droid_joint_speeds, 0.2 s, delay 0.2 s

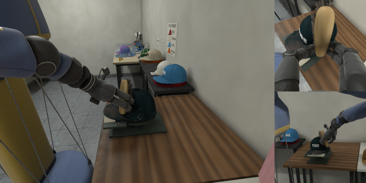R joints 50 67 -86 125 -21 -22 147, 617 -192 166, 45 53 -72, 84 -52 13, 31, tips 0 -25 175, 15 28 178, -15 29 178. Torso joints 895. Base. Camera 723 -715 469, -7 90 -42, 100 7 -3

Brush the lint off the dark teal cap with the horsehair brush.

[-0.20, -0.18, -0.17, 0.19, 0.84, -0.88, -0.69, 0.89, 0.000, 0.000, 0.000, 0.000, 0.000, 0.000, 0.000, 0.000, 0.000, -0.008, 0.000, 0.000, 0.00]
